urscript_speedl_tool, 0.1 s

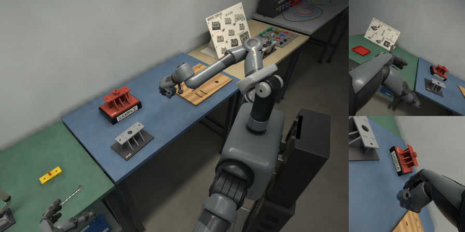R -64 789 974, 9 94 32, -96 0 28, 27, tips 17 25 123, 25 69 125, 6 68 125, -14 42 56. L -323 647 272, 27 51 82, 96 -9 -26, 96, tips 17 13 122, 29 -106 123, 6 -107 125, -18 -107 121. Base. Camera 954, -3 70 71, 100 4 0

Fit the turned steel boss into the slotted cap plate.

speedl(in_tool([0.197, 0.110, -0.060, 0.00, 0.07, 0.03]), a=5) # right
rq_move(221) # right
set_thumb([0.000, 0.000, 0.000]) # right
set_index([0.000, 0.000, 0.000]) # right
set_middle([0.000, 0.000, 0.000]) # right
set_ring([0.000, 0.000, 0.000]) # right
speedl(in_tool([0.000, 0.000, 0.000, 0.00, 0.00, 0.00]), a=5) # left
rq_move(0) # left
set_thumb([0.000, 0.000, 0.000]) # left
set_index([0.000, 0.000, 0.000]) # left
set_middle([0.000, 0.000, 0.000]) # left
set_ring([0.000, 0.000, 0.000]) # left
set_base([0.000, 0.000, 0.00])
